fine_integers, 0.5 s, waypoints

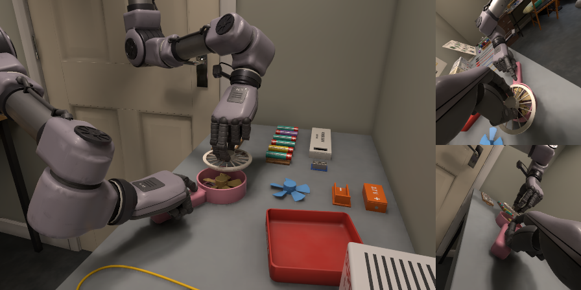R 423 6 6, -4 46 -89, 2 89 46, 0, tips 32 80 89, 26 109 122, 5 41 64, -11 38 58, -27 36 54. L 412 157 82, 0 0 -100, -31 95 0, 24, tips 15 -25 124, 22 -64 125, 5 -64 125, -12 -43 55, -28 -40 51. Base. Camera 807 -284 343, -64 67 -38, 73 69 0
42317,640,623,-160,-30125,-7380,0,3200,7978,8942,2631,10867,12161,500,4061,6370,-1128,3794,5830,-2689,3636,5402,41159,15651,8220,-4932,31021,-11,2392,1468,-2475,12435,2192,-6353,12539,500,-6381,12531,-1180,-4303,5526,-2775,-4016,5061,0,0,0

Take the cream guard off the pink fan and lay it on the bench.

42252,542,-46,-396,-30332,-7030,0,2731,5833,10907,2522,9786,12497,500,4063,6360,-1111,3798,5821,-2660,3644,5393,38207,24806,5581,-4650,31036,-27,863,1768,-4840,11744,2092,-5052,12140,500,-5180,12031,-1169,-4307,5518,-2754,-4023,5054,-14,-20,-2
